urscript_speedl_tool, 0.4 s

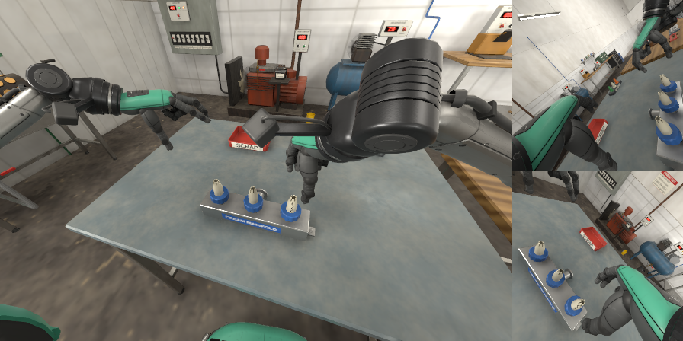R 82 248 234, 1 100 0, -9 0 100, 68, tips 15 5 124, 24 88 126, 6 89 125, -10 40 66, -21 39 59. L -176 218 377, 41 89 18, -81 45 -38, 96, tips 15 12 123, 24 -105 124, 6 -106 125, -10 -40 66, -21 -39 60. Base. Head 7 35. Camera 431, -1 68 73, 100 2 0

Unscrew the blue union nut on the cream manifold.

speedl(in_tool([0.002, 0.001, 0.021, 0.00, 0.00, 0.00]), a=5) # right
rq_move(74) # right
set_thumb([0.000, 0.000, 0.000]) # right
set_index([0.000, 0.000, 0.000]) # right
set_middle([0.000, 0.000, 0.000]) # right
set_ring([0.000, 0.000, 0.000]) # right
set_little([0.000, 0.000, 0.000]) # right
speedl(in_tool([0.001, 0.002, 0.000, 0.00, 0.00, 0.00]), a=5) # left
rq_move(0) # left
set_thumb([0.000, 0.000, 0.000]) # left
set_index([0.000, 0.000, 0.000]) # left
set_middle([0.000, 0.000, 0.000]) # left
set_ring([0.000, 0.000, 0.000]) # left
set_little([0.000, 0.000, 0.000]) # left
set_base([0.000, 0.000, 0.000])
set_head([0.00, 0.00])
